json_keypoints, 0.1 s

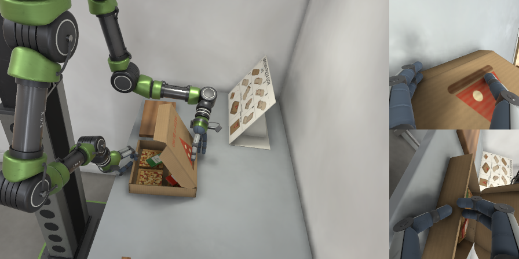R 224 11 860, 65 60 -47, 35 32 88, 11, tips 0 -12 127, 12 13 129, -12 20 130. L 474 54 900, 1 -50 -87, -24 -84 48, 118, tips 0 68 145, 12 -67 147, -12 -68 146. Base. Camera 442 -905 1828, 1 77 -64, 99 7 9
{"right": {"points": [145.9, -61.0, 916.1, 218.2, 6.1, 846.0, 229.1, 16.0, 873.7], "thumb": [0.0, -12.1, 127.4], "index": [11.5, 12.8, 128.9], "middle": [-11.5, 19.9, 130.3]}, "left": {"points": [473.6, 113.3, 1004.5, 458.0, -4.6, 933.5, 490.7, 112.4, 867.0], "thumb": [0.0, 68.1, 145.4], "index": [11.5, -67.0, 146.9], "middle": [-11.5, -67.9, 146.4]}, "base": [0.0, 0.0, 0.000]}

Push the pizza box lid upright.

{"right": {"points": [146.9, -60.7, 913.7, 221.0, 8.1, 848.3, 228.0, 14.5, 865.9], "thumb": [0.0, -10.4, 126.9], "index": [11.5, 12.0, 128.9], "middle": [-11.5, 13.8, 129.0]}, "left": {"points": [477.4, 114.6, 1003.5, 462.5, -4.2, 933.8, 492.0, 112.9, 865.7], "thumb": [0.0, 69.1, 145.4], "index": [11.5, -66.9, 146.9], "middle": [-11.5, -66.9, 146.9]}, "base": [0.1, 0.0, 0.000]}
